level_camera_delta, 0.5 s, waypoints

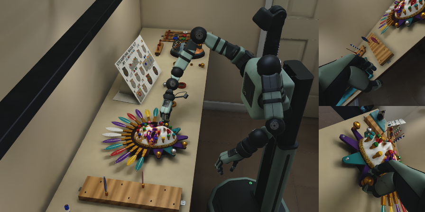R 26 1185 1485, -1 100 -1, -42 -1 -91, 18, tips 11 23 104, 20 53 106, 5 55 105, -8 35 48. L 251 1009 952, 0 100 -1, 100 0 -7, 27, tips 13 -20 104, 18 -58 105, 3 -59 105, -10 -59 102. Base. Camera 1249, -1 59 81, 100 1 0

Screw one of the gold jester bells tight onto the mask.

R500500499499617499485t505516495i498489496m500494497r500500500 L500500499500500500499t500500500i500500500m500500500r500500501 B500500500
